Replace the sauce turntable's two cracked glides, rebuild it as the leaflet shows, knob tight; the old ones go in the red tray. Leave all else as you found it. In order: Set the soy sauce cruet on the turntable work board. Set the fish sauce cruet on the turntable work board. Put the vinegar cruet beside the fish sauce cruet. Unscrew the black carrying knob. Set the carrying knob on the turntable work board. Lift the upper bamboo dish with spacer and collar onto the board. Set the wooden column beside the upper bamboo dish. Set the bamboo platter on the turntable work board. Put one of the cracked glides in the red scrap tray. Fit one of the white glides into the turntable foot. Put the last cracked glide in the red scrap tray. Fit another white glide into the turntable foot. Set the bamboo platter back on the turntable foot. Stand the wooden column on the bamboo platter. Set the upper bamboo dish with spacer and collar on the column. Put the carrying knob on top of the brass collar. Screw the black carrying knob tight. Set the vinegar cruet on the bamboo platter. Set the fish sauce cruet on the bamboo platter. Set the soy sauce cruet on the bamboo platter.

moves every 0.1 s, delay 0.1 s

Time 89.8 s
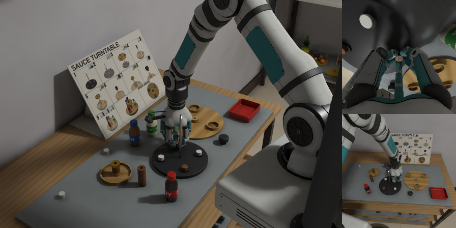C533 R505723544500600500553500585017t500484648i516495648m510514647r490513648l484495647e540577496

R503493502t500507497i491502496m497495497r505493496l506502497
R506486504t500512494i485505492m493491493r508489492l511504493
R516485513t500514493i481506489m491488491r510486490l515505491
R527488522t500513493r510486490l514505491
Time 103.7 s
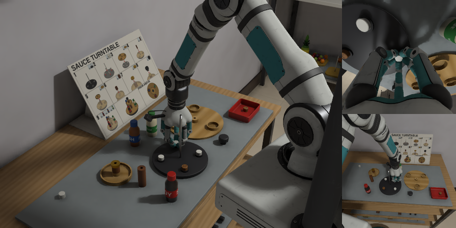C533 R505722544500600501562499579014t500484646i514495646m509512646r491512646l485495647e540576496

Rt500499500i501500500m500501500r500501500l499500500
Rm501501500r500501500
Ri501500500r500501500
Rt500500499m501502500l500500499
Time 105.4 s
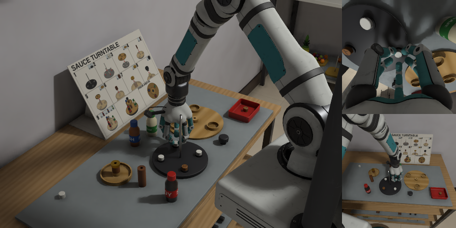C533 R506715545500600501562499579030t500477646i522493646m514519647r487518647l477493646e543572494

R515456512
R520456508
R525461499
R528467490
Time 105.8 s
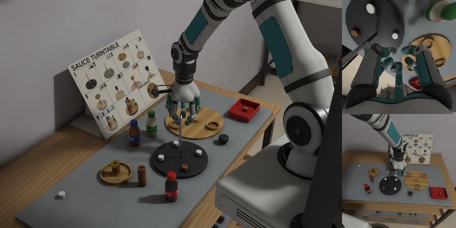C533 R514697548500600501562500579030t500477646i522493646m514519647r487518647l477493646e552562487

R530476479
R529486469
R526497461
R521507457
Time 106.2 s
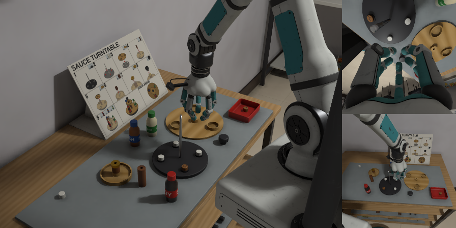C533 R526691536500600501562500579030t500477646i522493646m514519647r487518647l477493646e560552477

R512516456
R502522458
R491526464
R482528471
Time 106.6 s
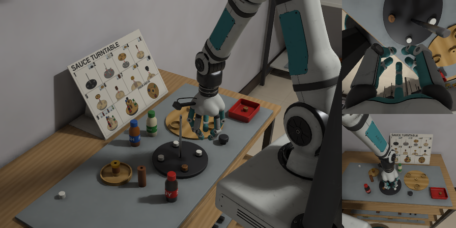C533 R527700519500600501562499579030t500477646i522493646m514519647r487518647l477493646e559551473

R473527480
R468523487
R472516493
R481509497
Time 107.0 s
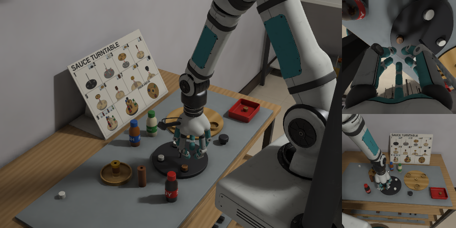C533 R515710512501600501562499579030t500477646i522493646m514519647r487518647l477493646e547557477

R491503499
hold
hold
hold
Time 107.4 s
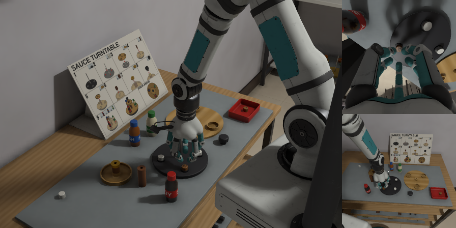C533 R512711512500600500562499579030t500477646i522493646m514519647r487518647l477493646e546558477

R501510500
R501521501
R501525501
R501522500t500501500i499500500m499498500r501498500
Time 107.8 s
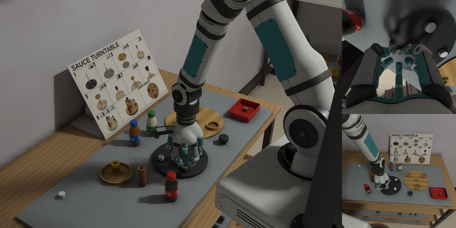C533 R512719512500600500562500579030t500477646i522493646m514519647r487518647l477493646e542563481

R502514499t500505500i496501500m497496500r503496500l504501500
R501506500m497496500
R501502500t500505500i496502500m497495499r503495499
Rt500505500i496502500m496495499r503495499l504501500
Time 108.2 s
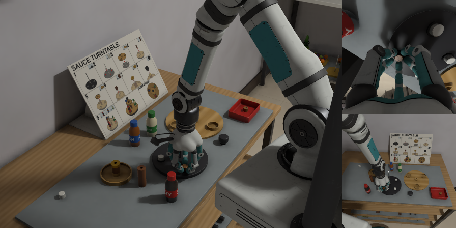C533 R512723512500600500562500579021t500481646i519494646m511515647r489515647l481494646e539566484

Rt500505500i496502500m497496500r503496500l504501500
Rt500501500i495501500m497496500r500501500l504502500
Rt500499499i495501500m500500499l504502500
Rt500502499i499500499m498498499r502498499l501500500
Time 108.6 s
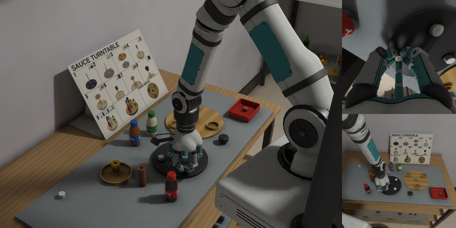C533 R512723512500600501562500579018t500482647i515495647m509513647r490514647l483495647e539566484

R502498500t500507497i494502496m495493496r506492496l506502497
R504491499t500511495i488504492m492488493r509488493l512504493
R508482499i489504493m492490493r508489493l511504493
R522477501t500509496i490503495r507490494
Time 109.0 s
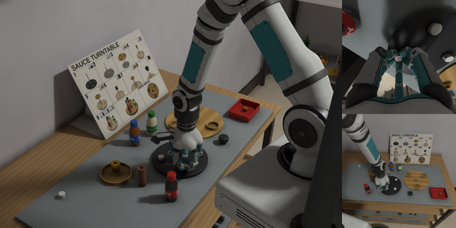C533 R513719512500600501562500579014t500484647i514495646m509512647r491512647l484495646e542563482

R535476506499499500500
R542480517l510503495
R544485527500499500500t500510495i489503494m492489493r508489493l511504494
R542489535500498499500t500511494i488504493m492488492r509487492l513504493
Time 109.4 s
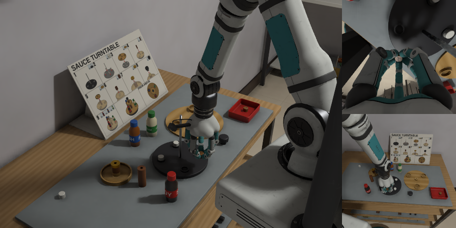C533 R530710519499600500561500579014t500484647i514495646m508512647r491512647l484495646e555557481

R539492539500498499500t500512494i486504492m491487491r510486491l514505492
R536495543
R533496546500499499500
R530497548501498499500t500512493i487504492r509486490
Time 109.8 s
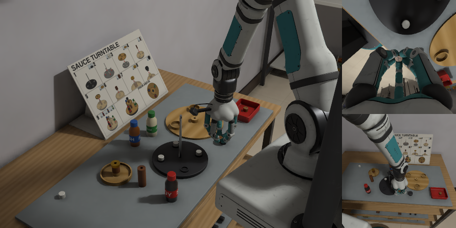C533 R545708537500600499559501581014t500484647i514495646m509512647r491512647l485495646e564558488

R528499549501498500500
R526500549
R525500549500499499500t500511494i488504493r509487491l512504493
R524501550501498499500t500510495i490503495m492489493r508488493l511503494
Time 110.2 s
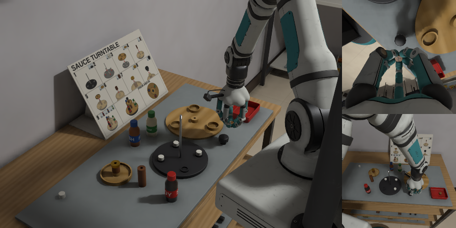C533 R556708559500600499557501582014t500484647i514495646m509512647r491512647l485495646e569565498

R523502551501498500500t500509495i492502495m493490493r507490493l509503495
R522503551i491503495r507489493l510503495
R521504550501499500500l509503495
R519505549501498500500t500510494i490503494m492489492r508488492l510503494
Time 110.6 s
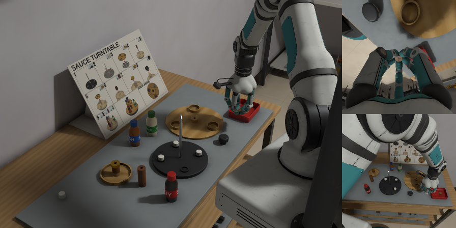C533 R565710582500600499555501583014t500484647i514495646m509511646r491512647l484495646e574576509

R518505546t500510495i491503495m493490493r507489493
R515505536501499499500i492503496m493491494l509503495
R511504523
R505501511t500511494i490503495m492489493r508488492l510503494
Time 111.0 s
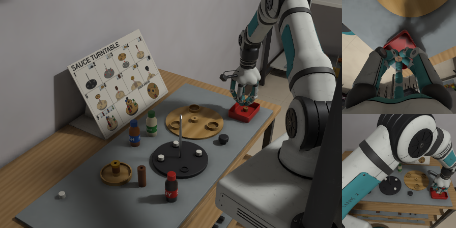C533 R572712598500600500554500584014t500484647i514495646m509512646r491512647l484495646e577588517

Rt500510495i492502496m493490494r507490493l509503495
hold
hold
hold
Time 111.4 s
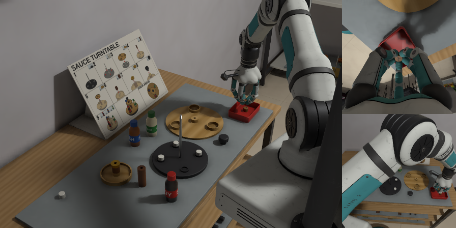C533 R572712599500600500554500584014t500484647i514495646m509511647r491512647l484495646e577588518

hold
R499499498
hold
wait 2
R500506499
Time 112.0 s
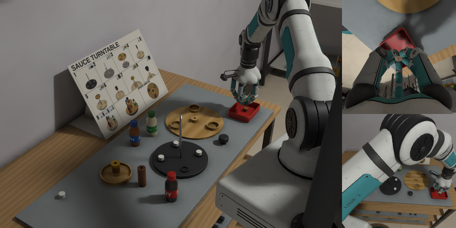C533 R572712599500600500554500584014t500484647i514495646m509511647r491512647l484495646e577588517

R499514500500500501500
R499520500m493490493r507489493l508502496
R500521499
R501518498
